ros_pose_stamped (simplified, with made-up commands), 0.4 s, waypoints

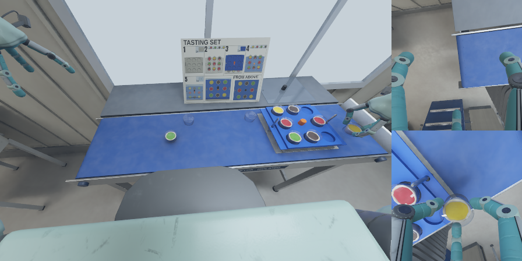R 352 -654 101, 0 -1 -100, -92 -40 0, 48, tips 0 -32 146, 28 16 146, -28 16 146. L 520 456 272, 0 0 -100, 39 -92 0, 142, tips 0 82 147, 71 -41 147, -71 -41 147. Base. Camera 98 -7 508, 58 -5 -81, -8 -100 0
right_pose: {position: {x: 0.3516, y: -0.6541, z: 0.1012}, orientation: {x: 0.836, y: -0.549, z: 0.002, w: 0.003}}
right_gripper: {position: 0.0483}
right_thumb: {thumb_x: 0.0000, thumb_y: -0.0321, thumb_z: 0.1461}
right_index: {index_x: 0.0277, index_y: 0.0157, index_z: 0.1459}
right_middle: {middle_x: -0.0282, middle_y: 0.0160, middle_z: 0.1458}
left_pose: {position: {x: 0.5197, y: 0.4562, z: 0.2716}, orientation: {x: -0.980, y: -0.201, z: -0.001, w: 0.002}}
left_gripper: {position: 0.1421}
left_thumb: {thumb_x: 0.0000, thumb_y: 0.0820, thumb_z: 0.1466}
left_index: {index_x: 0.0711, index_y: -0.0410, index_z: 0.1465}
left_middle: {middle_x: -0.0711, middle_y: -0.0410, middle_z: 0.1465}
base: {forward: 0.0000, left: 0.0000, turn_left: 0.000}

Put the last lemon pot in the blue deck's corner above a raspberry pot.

right_pose: {position: {x: 0.3489, y: -0.5897, z: 0.0983}, orientation: {x: 0.901, y: -0.435, z: 0.000, w: 0.000}}
right_gripper: {position: 0.0323}
right_thumb: {thumb_x: 0.0000, thumb_y: -0.0214, thumb_z: 0.1425}
right_index: {index_x: 0.0167, index_y: 0.0088, index_z: 0.1419}
right_middle: {middle_x: -0.0173, middle_y: 0.0090, middle_z: 0.1419}
left_pose: {position: {x: 0.5196, y: 0.4566, z: 0.2714}, orientation: {x: -0.980, y: -0.201, z: -0.001, w: 0.001}}
base: {forward: -0.0001, left: 0.0006, turn_left: 0.000}
